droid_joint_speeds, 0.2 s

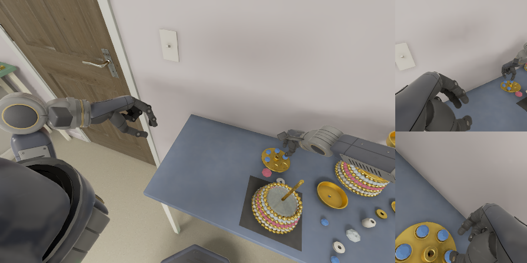R joints 33 88 -120 75 62 -32 56, 612 -163 36, 0 1 -100, 98 17 0, 18, tips 14 24 124, 15 69 126, 6 43 74, -10 40 66, -21 39 59. L joints 88 37 -34 127 92 -100 9, 339 264 283, 17 -54 -82, -94 17 -31, 19, tips 15 -30 124, 24 -64 125, 6 -64 125, -10 -40 66, -21 -40 59. Torso joints 591. Base. Camera 100 30 629, 61 23 -76, 36 -93 0

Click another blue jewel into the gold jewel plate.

[-0.02, -0.02, -0.01, -0.04, 0.00, 0.02, -0.01, 0.83, 0.000, 0.000, 0.000, 0.000, 0.000, 0.000, 0.000, 0.000, 0.000, 0.000, 0.000, 0.000, 0.000, 0.000, 0.000, -0.01, 0.01, 0.00, 0.00, 0.00, 0.01, 0.01, 0.80, 0.000, 0.000, 0.000, 0.000, 0.000, 0.000, 0.000, 0.000, 0.000, 0.000, 0.000, 0.000, 0.000, 0.000, 0.000, -0.001, 0.000, 0.000, 0.00]
